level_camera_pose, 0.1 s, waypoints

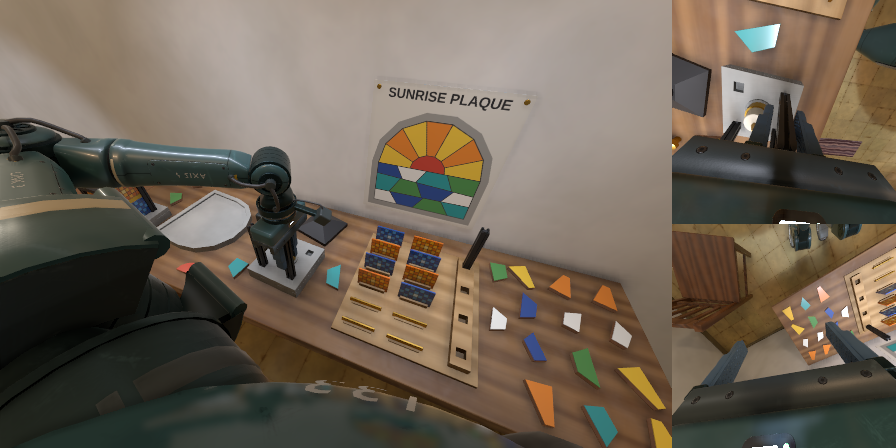R 452 127 -8, 0 100 0, -78 0 63, 110. L -104 421 356, -1 100 0, -45 0 -89, 30. Base. Head 39 42. Camera 520, 0 68 74, 100 0 0
R613532248500600500422500563110 L474605339499600500455500411030 B500500500 E500500

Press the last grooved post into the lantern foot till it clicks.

L475588339499600500455499411030 B499501500 E497499
